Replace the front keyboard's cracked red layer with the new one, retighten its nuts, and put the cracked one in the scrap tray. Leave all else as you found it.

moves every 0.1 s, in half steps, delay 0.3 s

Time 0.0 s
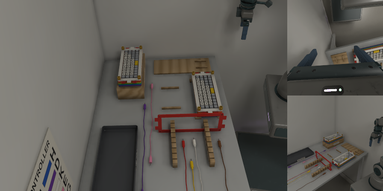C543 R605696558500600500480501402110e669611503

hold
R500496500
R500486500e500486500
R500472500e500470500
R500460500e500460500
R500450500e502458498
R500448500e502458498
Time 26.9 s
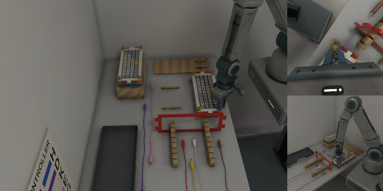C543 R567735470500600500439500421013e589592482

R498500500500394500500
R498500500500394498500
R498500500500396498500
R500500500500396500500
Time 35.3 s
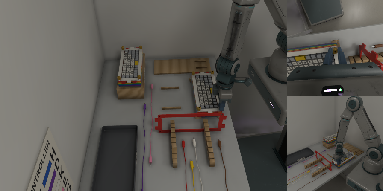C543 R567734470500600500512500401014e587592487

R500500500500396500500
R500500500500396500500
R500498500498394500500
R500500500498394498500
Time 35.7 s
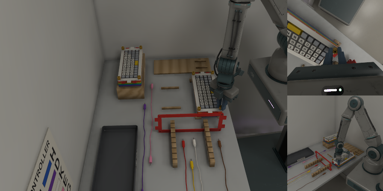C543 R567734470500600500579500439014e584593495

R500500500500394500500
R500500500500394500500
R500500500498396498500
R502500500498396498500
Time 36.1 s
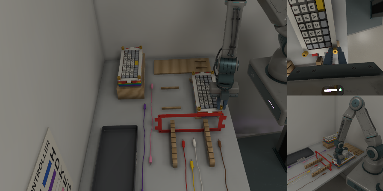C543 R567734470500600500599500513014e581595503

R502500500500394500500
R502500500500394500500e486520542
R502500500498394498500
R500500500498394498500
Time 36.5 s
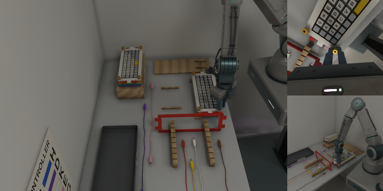C543 R566734470500600500561500579014e579598510

R500500500498394500500
R502500500500394500500
R502500500500400500500
R500500500500438498500
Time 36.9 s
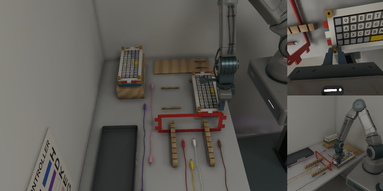C543 R566734470500600500488500599014e576603519

R500500500500478498500
hold
hold
R500496500
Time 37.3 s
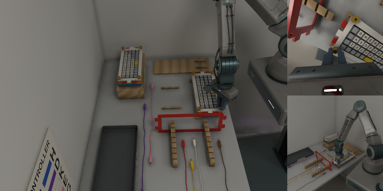C543 R566734470500600500444500583014e574605522

R500494500
hold
hold
hold
R500486502500518500500
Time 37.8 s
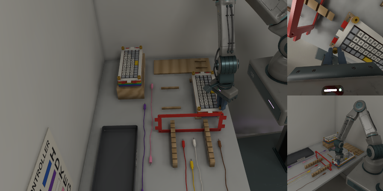C543 R566733470500600500444500583014e575605523

R495474503500542500500e525478506
R485478508500568502500e524478502
R472492512500586502500
R463498517500600500500
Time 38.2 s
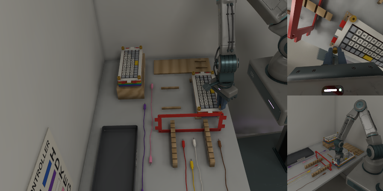C543 R566730470500600500456500590014e578603523

R463500519502604500500
R463500519502606500500
R463500519502606500500
R463498519500606502500
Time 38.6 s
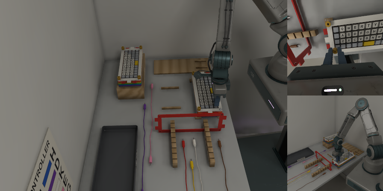C543 R559729474500600500525500597014e580599521

R463498519502606502500
R463500519502608500500
R461500518500608500500
R463500519500606500500e498500486
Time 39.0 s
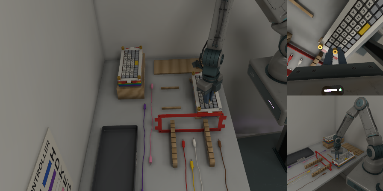C543 R551729478500600500587500550014e581597516

R465498519502606500500e496500485
R463500519502606500500
R463500519502606502500
R465506517500606502500
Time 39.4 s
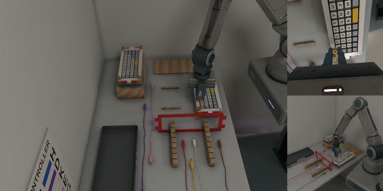C543 R543729481500600500596500473014e580597512

R469518516500606502500
R478546513500598500500
R489568506502586500500
R498564502502564500500
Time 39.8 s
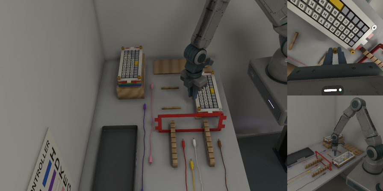C543 R536731485500600500548500412014e578598506

R500546500500540502500
R500528502500520502500
R500520502500506500500
R500510498
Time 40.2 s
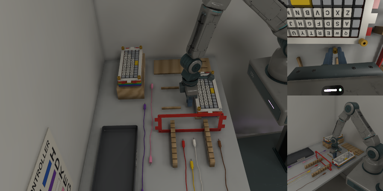C543 R535744486500600500501500400014e570605499

hold
hold
R502506500500500500512
hold
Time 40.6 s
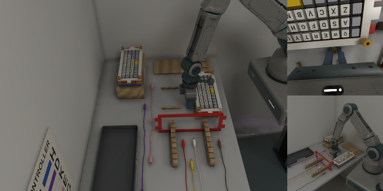C543 R534746486500600500498500400014e568607498

R500504500
hold
hold
hold
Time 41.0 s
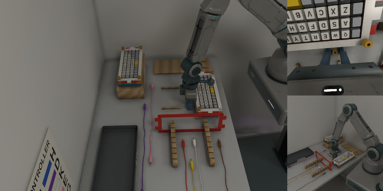C543 R535747486500600500498500400026e568607498

R500482500500512500500
R500460500500526500500
R500432500500544500500
R500418498500560500500
R503432492500578500500
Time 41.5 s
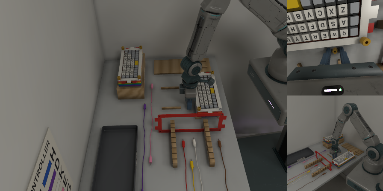C543 R534743486500600500489500401026e571604497

R508456485500592500500
R509480481500598500500e521486465
R511494481500600500500
R511500481500602500500
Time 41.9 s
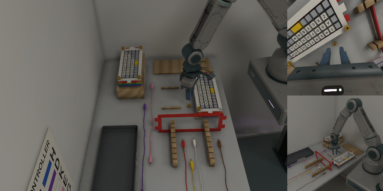C543 R535729484500600500438500421026e581595493

R509502479500602502500
R509502479500600502500
R511500479500600502500
R511500479500600500500
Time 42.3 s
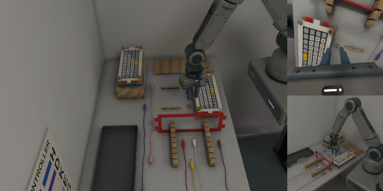C543 R538728480500600500401500485026e584595484

R511500479500600500500
R511502479500602500500
R511502479500600502500
R511500481500594502500e516504462
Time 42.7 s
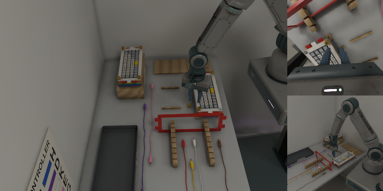C543 R540728475500600500417500556026e587595474

R509500483500586500500e515504466
R508500487500568500500
R505500491500546500500
R503500494500524500500
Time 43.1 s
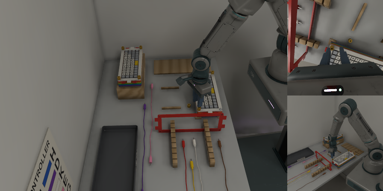C543 R542729472500600500466500594026e589596467

hold
hold
hold
R502514500e494512483
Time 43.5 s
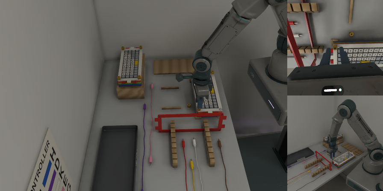C543 R543729470500600500495500600026e591597462

R504528501e488520474
R504532499
R502528500
R500516502
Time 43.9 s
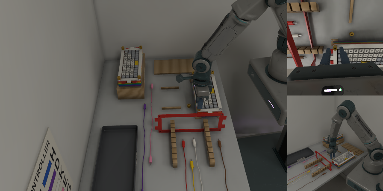C543 R544731470500600500495500600026e591598461

hold
hold
hold
R500500500500494500474
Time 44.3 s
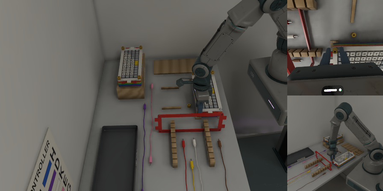C543 R544736470500600500495500600026e587601459

R500500500500482500500
R500500500500448500500
R500500500500414500500
R500500500500398500500
R500500500502394498500
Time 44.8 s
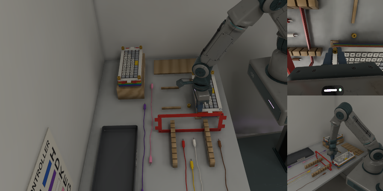C543 R544736470500600500489500599014e587601459

R500502500502392498500
R500502500500394500500
R502502498500394500500
R502502498500394498500
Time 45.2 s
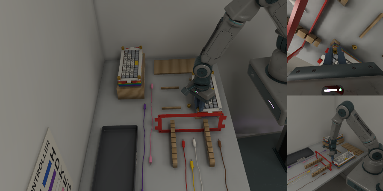C543 R544735470500600500421500561013e585599468

R502502498500394498500
R502502498500394498500
R502502498500394498500
R502502498500394498500
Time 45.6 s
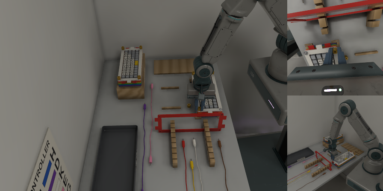C543 R544735470500600500401500487013e582598475

R502502498500394498500
R502504498500394498500e484504542
R502504498500396498500
R502504498501396496500
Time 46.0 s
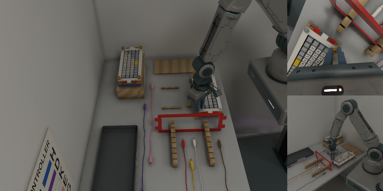C543 R544735470499600500432500427013e581597480

R502504498501394496500
R505504497500394498500
R505504497500394498500
R505504497500394498500
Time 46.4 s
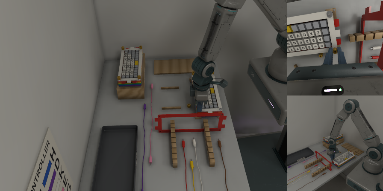C543 R543735470499600500513500401013e578598491

R505504497500394498500
R505506497500394498500
R505506497500394498500
R505506497499394496500
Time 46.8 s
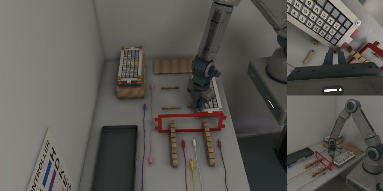C543 R543735470499600500579501439013e576599498

R507506497499394496500
R507506497498394498500
R507506495498394498500
R507506495498394498500
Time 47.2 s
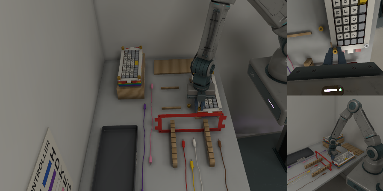C543 R543735470499600500600501503013e574601505

R507506495498394498500e483530546
R507506495498394498500
R509508495499394496500
R509508495499394496500
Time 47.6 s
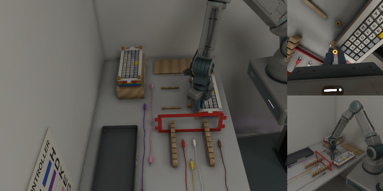C543 R543735470499600500561500580013e571606516

R509508495499394496500
R509508495499402496500
R509508495499438496500
R509508495498476498500
